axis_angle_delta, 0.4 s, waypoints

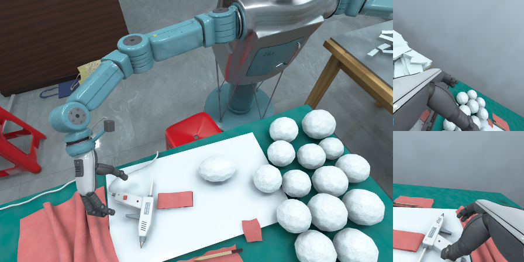R 552 -701 114, 25 39 -88, 84 -54 0, 78, tips 15 0 125, 21 93 126, 4 93 125. L 569 73 363, 28 -88 -39, -86 -41 30, 96, tips 15 12 123, 21 -106 124, 4 -106 125. Camera 807 -550 677, -54 17 -83, 34 94 -3

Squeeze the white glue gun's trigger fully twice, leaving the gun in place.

right position: 1.6 2.1 -7.9; rotation: -0.03 1.00 0.07 0.2; thumb: 0.0 0.0 0.0; index: 0.0 0.0 0.0; middle: 0.0 -0.1 0.0
left position: 0.0 0.0 0.0
